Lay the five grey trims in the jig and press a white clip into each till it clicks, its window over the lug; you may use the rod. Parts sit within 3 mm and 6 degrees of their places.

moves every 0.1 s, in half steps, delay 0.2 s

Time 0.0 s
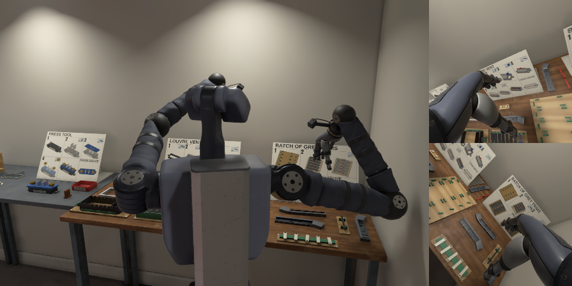C515 R601599543500600500489500599096t515488623i521606624m504606625r487607622l472604602e634613480 L503574610500600500511500401096t515512623i521394624m504394625r487393622l472396602e447561542

hold
B503500501
B511500505
B521500511
B532500516
B542501521
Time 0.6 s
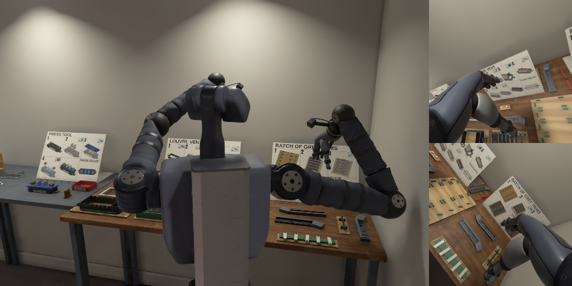C515 R599598547500600501488499599096t515488623i521606624m504606625r487607622l472604602e633613486 L500574613500600500512501401096t515512623i521394624m504394625r487393622l472396602e445561546

L496504507 B551501525
R497500505 B557501527
B562502529
L498500501 B566502533
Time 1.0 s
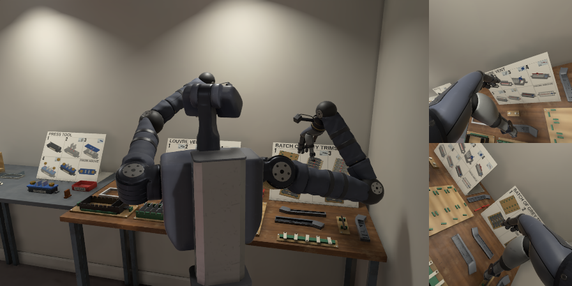C515 R589599575500600500481500598096t515488623i521606624m504606625r487607622l472604602e627613516 L486574634500600500519500402096t515512623i521394624m504394625r487393622l472396602e436561562

B568502532
B568502531
B566502532
B562502529
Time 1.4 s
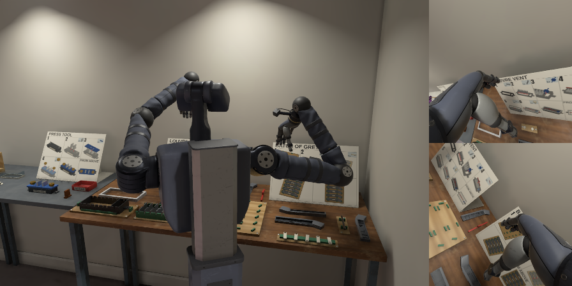C515 R575599608500600500473500596096t515488623i521606624m504606625r487607622l472604602e619613546 L467574658500600500528500404096t515512623i521394624m504394625r487393622l472396602e425561579

B556502526
B549501523
B541501518
R504498493 L505498495 B531501514
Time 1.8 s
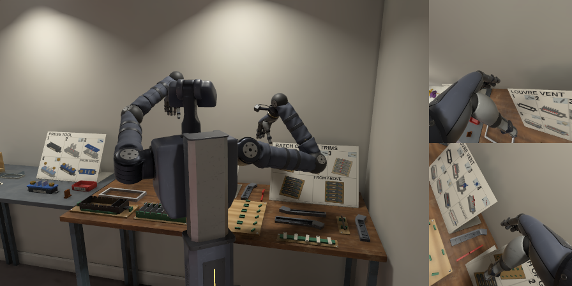C515 R555599642500600500464500593096t515488623i521606624m504606625r487607622l472604602e604613590 L443575682500600500537500407096t515512623i521394624m504394625r487393622l472396602e407561601

B520500510
B509500503
B500500496
B492500485
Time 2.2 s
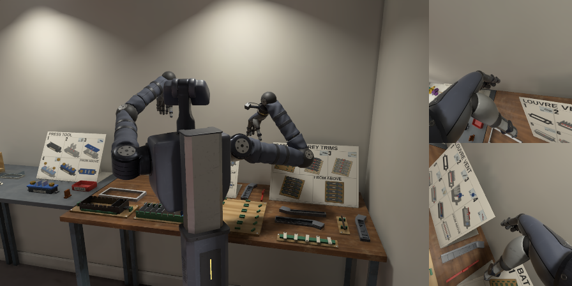C515 R548599653500600500461500592096t515488623i521606624m504606625r487607622l472604602e599613602 L435575690500600499539499408096t515512623i521394624m504394625r487393622l472396602e402561607

B484501472
B478501459
R505500495 L505496495 B473501449
L505496495 B468502440
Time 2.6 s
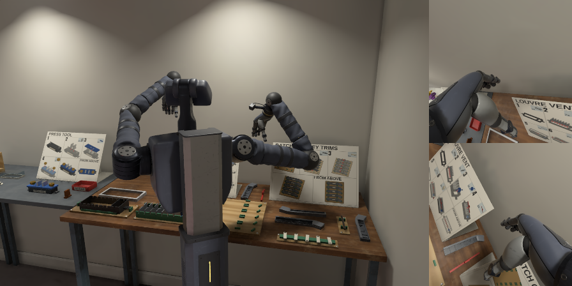C515 R557599644500600500467500594096t515488623i521606624m504606625r487607622l472604602e602613594 L446575688500600500534500406096t515512623i521394624m504394625r487393622l472396602e406561608

B463502431
R501498496 B461503427
B460503425
L500498498 B460503424
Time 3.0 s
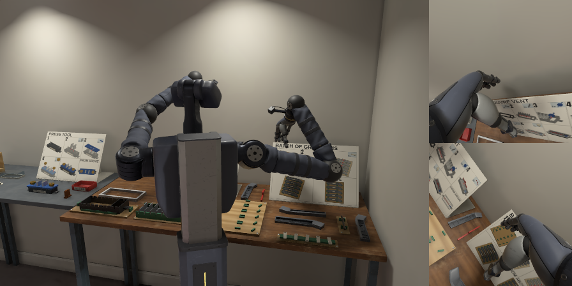C515 R580599614500600500485500599096t515488623i521606624m504606625r487607622l472604602e614613558 L479575677500600500516500401096t515512623i521394624m504394625r487393622l472396602e424561607

B461503427
B463503431
B466502438
L496500501 B471502447
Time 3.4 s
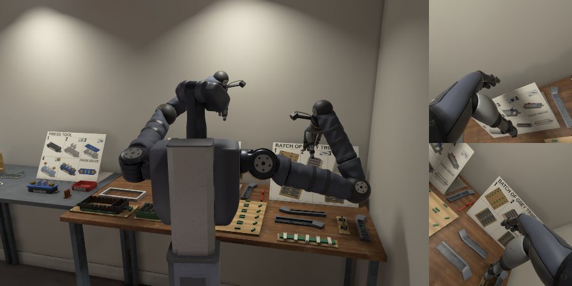C515 R601599567500600500510500600096t515488623i521606624m504606625r487607622l472604602e619613499 L519574653500600500490500400096t515512623i521394624m504394625r487393622l472396602e450561599

B477501457
R497500505 B484501469
L496504507 B490501481
L496504507
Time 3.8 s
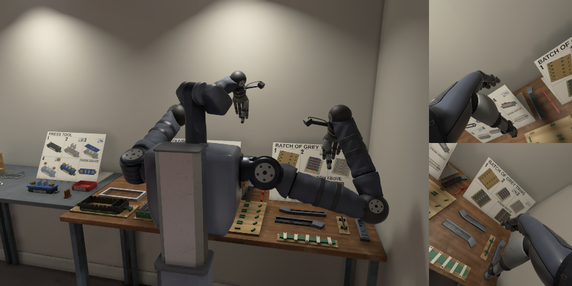C515 R606599542500600501522499598096t515488623i521606624m504606625r487607622l472604602e617613475 L536574637500600500478500402096t515512623i521394624m504394625r487393622l472396602e460561593

R499500506 L497502505
hold
hold
hold
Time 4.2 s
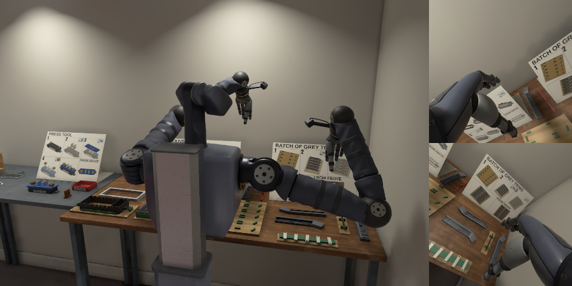C515 R606599539500600500524500597096t515488623i521606624m504606625r487607622l472604602e616613469 L538574636500600500476500403096t515512623i521394624m504394625r487393622l472396602e462561592

hold
hold
hold
hold
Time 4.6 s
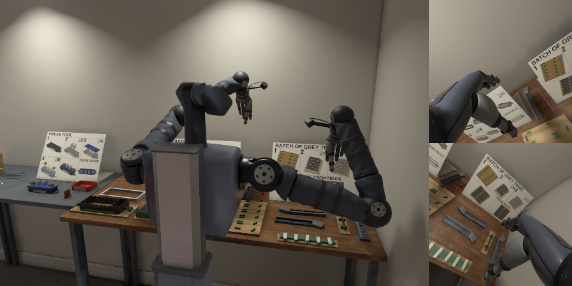C515 R607599538500600500524500597096t515488623i521606624m504606625r487607622l472604602e616613468 L538574635500600500476500403096t515512623i521394624m504394625r487393622l472396602e462561592

hold
B500500500
Ri499500500m500490500r500497501
Ri497500500m500466493r500476499l501488505
Ri495500500m501445471r501442481l505457504
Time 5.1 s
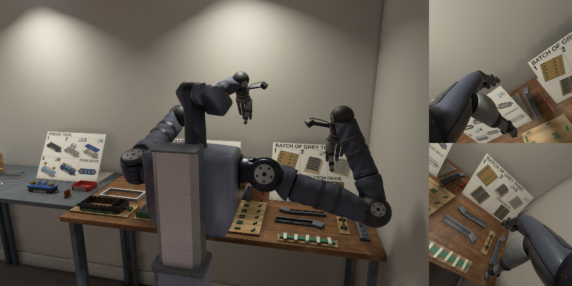C515 R607599538500600500524500597096t515488623i521606624m504606625r487607622l472604602e616613468 L538574635500600500476500403096t515512623i521394624m504394625r487393622l472396602e462561592

Ri495500500m502451457r502440455l507437480
Rm502473462r502462451l505450456
Rm501492480r501489468l503478458
Rm501498493r501499489
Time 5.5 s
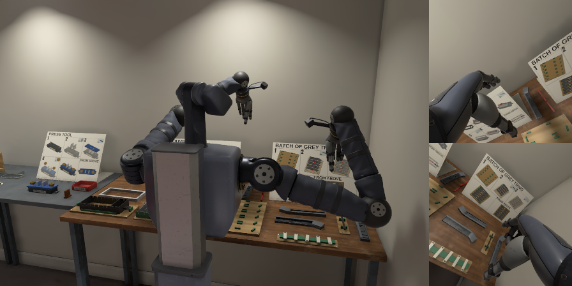C515 R607599538500600500524500597073t515488623i516605624m505547590r489543591l478547596e616613468 L538574635500600500476500403096t515512623i521394624m504394625r487393622l472396602e462561592

Rm500500495r501500497l500502493
Rm500500496r501500498l500501496
Rr500501496
Rr500501496
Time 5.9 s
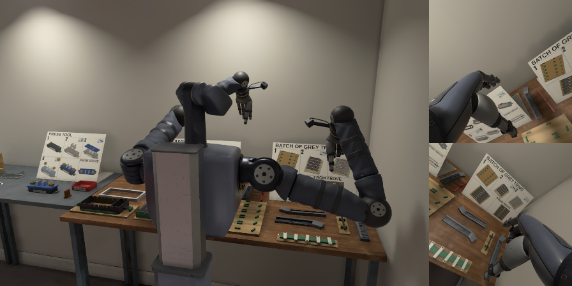C515 R607599538500600500524500597072t515488623i515605624m506543576r490539570l478539561e616613468 L538574636500600500476500403096t515512623i521394624m504394625r487393622l472396602e462561592

hold
hold
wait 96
R499532506504488499500t500502500i500496501
R497566512511474498500t500510502i500484502
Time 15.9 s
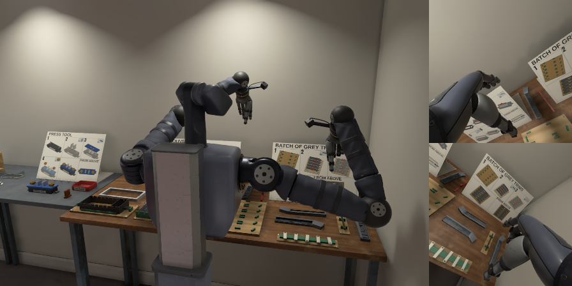C515 R606599538500600500524500597071t515488623i515605624m506543575r490540566l479539560e616613468 L538574635500600500476500403096t515512623i521394624m504394625r487393622l472396602e462561592

R495596521515462497500t500513501i500483501
R492614533517454498500t500515500i500487500
R482616551515452497500t500511500i500496500
R472606567513452497500t500501500i500497500
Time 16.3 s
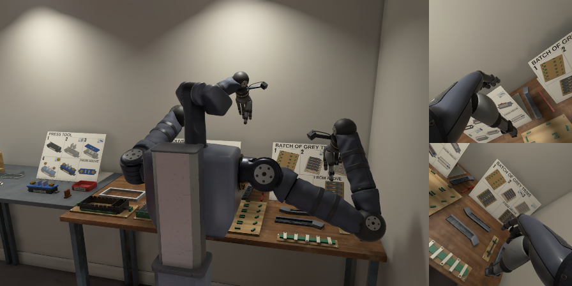C515 R606614542501600508503492600052t515499625i515589625m506543575r490540566l479539560e606631463 L538574635500600500476500403096t515512623i521394624m504394625r487393622l472396602e462561592

R461588585512452495500t500510501i501486500m500500498r500500499l500500498e496512507
R456572599510456494500t500505500i500497500m500500499r499500500l501500500
R451550603506462493500t500510500i500493500r500500499l500500499
R446532604504468491500t500500499i499505500m500500501r500500501l500500501
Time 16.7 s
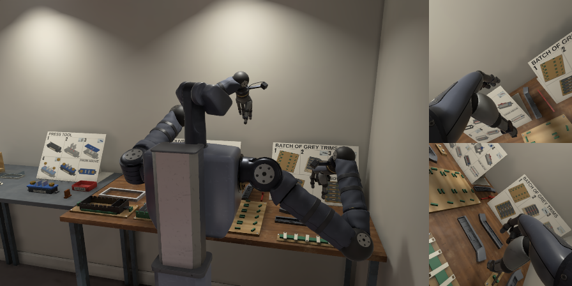C515 R600633555499599515472485595042t515506625i515583625m506543574r490540566l479539560e603636463 L538574635500600500476500403096t515512623i521394624m504394625r487393622l472396602e462561592

R455518588502476490500
R466510564501484494500t500497500e546414548
R475506552503488497500e531438544
R478506548503490495500e512492554
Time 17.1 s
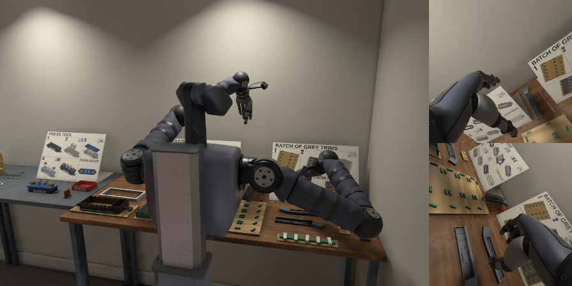C515 R589642578501599517447486584036t515511624i515583625m506543574r490540566l478539560e617618477 L538574636500600500476500403096t515512623i521394624m504394625r487393622l472396602e462561592

R477506554501488494500e493554574
R464508572501482494500e475590607
R454512592502478492500e466582628
R445514604503476488500e459556636
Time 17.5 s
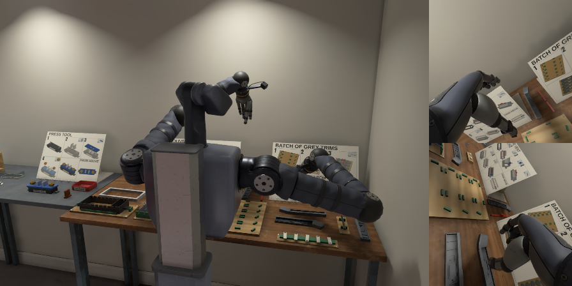C515 R585644587503598518441487580038t515510624i515583625m506543574r490540566l478539560e618620487 L538574635500600500476500403096t515512623i521394624m504394625r487393622l472396602e462561592

R441514611505474487500
R440514613505472487500
R440516615505472489500
R442516616507472489500
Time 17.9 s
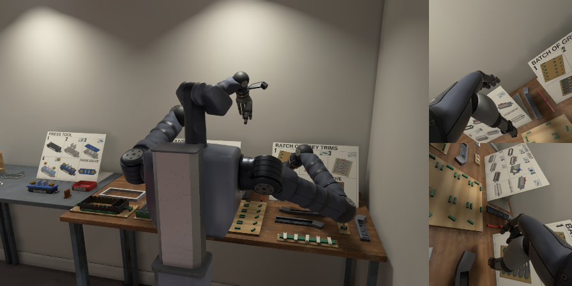C515 R572647612507598521425492565038t515510624i515583625m506543574r490540566l478539560e606634523 L538574636500600500476500403096t515512623i521394624m504394625r487393622l472396602e462561592

R442518616507472489500
R442518614507472489500
R445520610509472490500
R453532596508476492500
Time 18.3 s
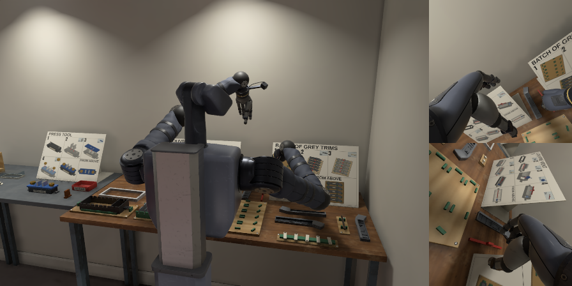C515 R559651637510596525412497547038t515510624i515583625m506543574r490540566l478539560e591632547 L538574636500600500476500403096t515512623i521394624m504394625r487393622l472396602e462561592

R463548578508482494500
R478558550505490497500
R493558523504496499500
R503542505
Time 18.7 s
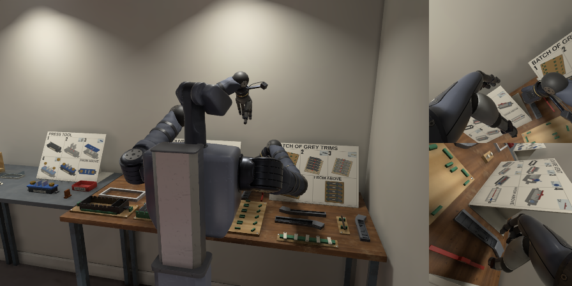C515 R549657655511595531405500532038t515510624i515583625m506543574r490540566l478539560e579627559 L538574636500600500476500403096t515512623i521394624m504394625r487393622l472396602e462561592

R504520499
hold
hold
R491510502
